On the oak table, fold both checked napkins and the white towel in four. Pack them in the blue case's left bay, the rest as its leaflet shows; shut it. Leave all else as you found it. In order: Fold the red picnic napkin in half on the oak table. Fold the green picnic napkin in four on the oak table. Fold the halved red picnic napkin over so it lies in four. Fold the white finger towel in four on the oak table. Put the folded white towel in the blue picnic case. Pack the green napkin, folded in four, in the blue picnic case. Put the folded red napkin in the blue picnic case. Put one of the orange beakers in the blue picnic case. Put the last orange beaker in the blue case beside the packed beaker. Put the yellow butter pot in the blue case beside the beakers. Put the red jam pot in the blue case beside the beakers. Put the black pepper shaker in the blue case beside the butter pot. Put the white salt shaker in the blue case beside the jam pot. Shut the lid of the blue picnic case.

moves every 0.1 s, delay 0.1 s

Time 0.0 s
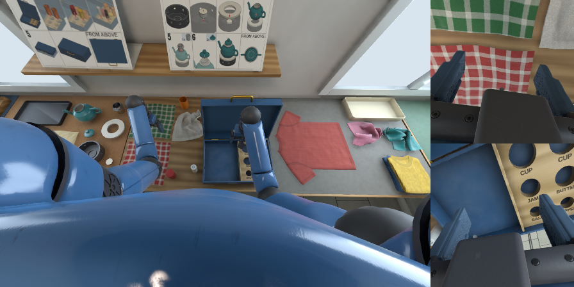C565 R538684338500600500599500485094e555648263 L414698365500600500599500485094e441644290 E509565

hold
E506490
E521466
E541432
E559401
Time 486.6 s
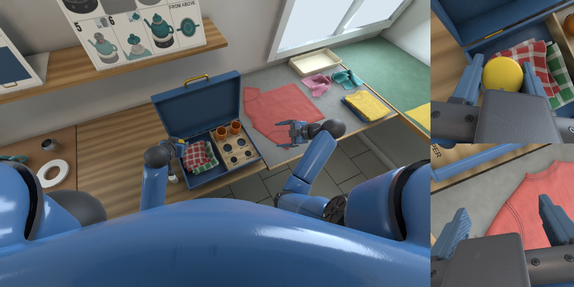C563 R581666347447578534492455589093e570650265 L469662334511579561598500482049e446650228 E500563

L540499507500500500500
L540499507500500500500
L540499508500499500500
L540499508
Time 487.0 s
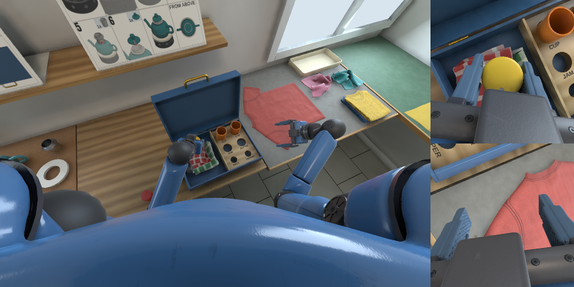C563 R581666347447578534492455589093e570650265 L487662337510579561599500483049e446652239 E500563

L539499508
L538500508
L539501507500501499500
L540502507
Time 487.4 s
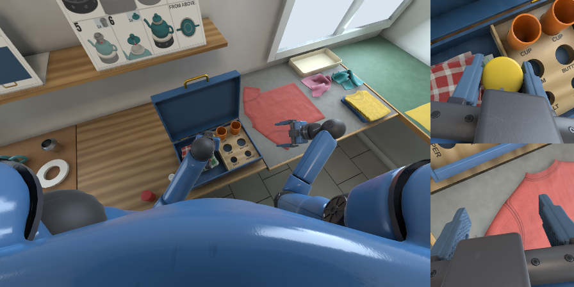C563 R581666347447578534492455589093e570650265 L504663341510579561599500483049e453652250 E500563

L540503508500502500500
L539504508
L538505508
L537506509500501499500
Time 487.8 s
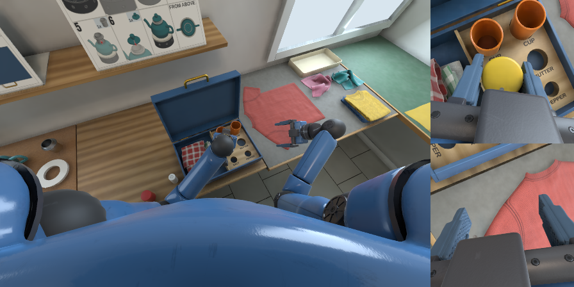C563 R581666347447578534492455589093e570650265 L522665344511579561598500481049e462651258 E500563

L534507509
L531509509500502500500
L527515510
L523521510500502500500
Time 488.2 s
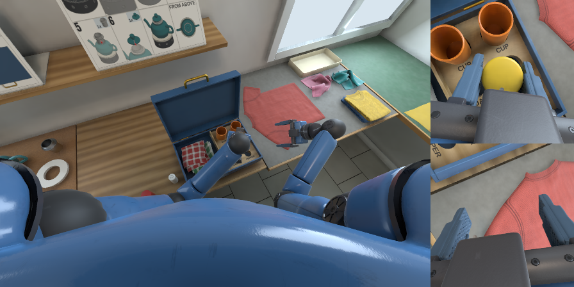C563 R581666347447578534492455589093e570650265 L536670349512579560598500480049e471648264 E500563

L517521508
L511518506
L505510503
hold
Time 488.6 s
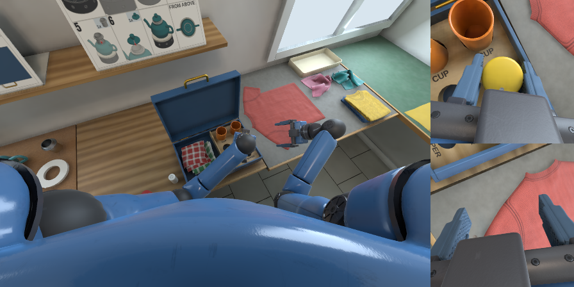C563 R581667347447578534492455589093e570650265 L541677352513579560598500478049e473647266 E500563

hold
hold
hold
L499500500
L500501500
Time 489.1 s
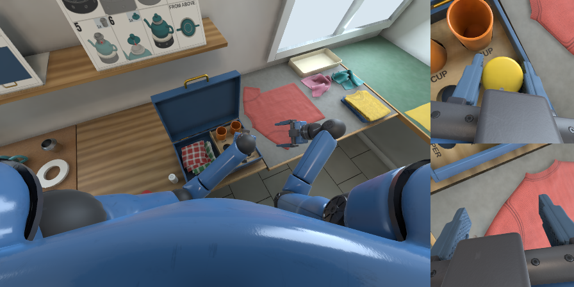C563 R581666347447578534492455589093e570650265 L541677352513579560598500478049e473647266 E500563

L500503500
L500504499
L499505499
L500505499
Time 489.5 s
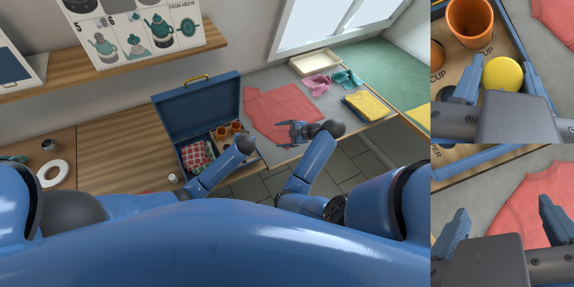C563 R581666347447578534492455589093e570650265 L541680352513579560598500478049e473648266 E500563

L500505500
L500505500
L499505500
L500505499
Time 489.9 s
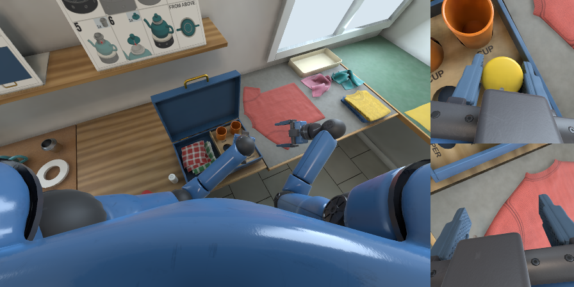C563 R581666347447578534492455589093e570650265 L541682352513579560598500478049e473648266 E500563

L500505499
L500505500
L500505500
L500504500
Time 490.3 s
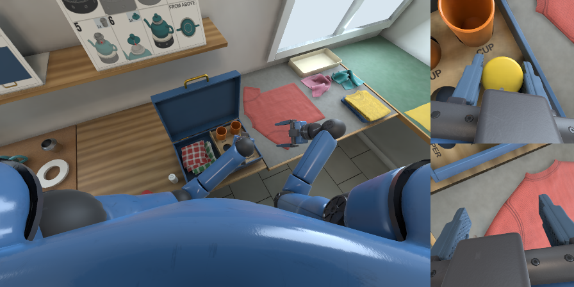C563 R581666347447578534492455589093e570650265 L541684352513579560598500478049e472648265 E500563

L500504499500501500500
L500503499
L499503499
hold
